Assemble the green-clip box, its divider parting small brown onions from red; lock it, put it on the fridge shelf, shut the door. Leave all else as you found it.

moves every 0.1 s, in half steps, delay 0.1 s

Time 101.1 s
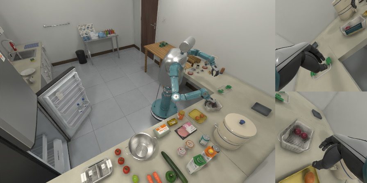C542 R690765477504600496596495472055t514512624i522582626m504582625e594735487 L754745600508599488447514584014t515468625i521439626m504439625e712706694

R440554450500506508500
R456562462500504506500
R476554480500502504500
R490538494
R498522500
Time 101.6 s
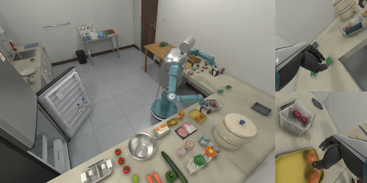C542 R680777468499600496595500470055t514512624i522582626m504582625e586733487 L754745600508599488447514584014t515468625i521439626m504439625e712706694

R500510500
hold
hold
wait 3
R500510500500494500500t501497500i499502500m500503500
R500522500500488500500
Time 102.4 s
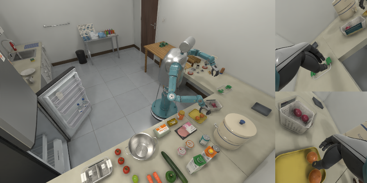C542 R680779468499600496595500470055t514512624i522582626m504582625e586734488 L754745600508599488447514584014t515468625i521439626m504439625e712706694

R500536502500488500500
R500544502500490500500t500499500i500501500
R500544502
R500534500
R500518500
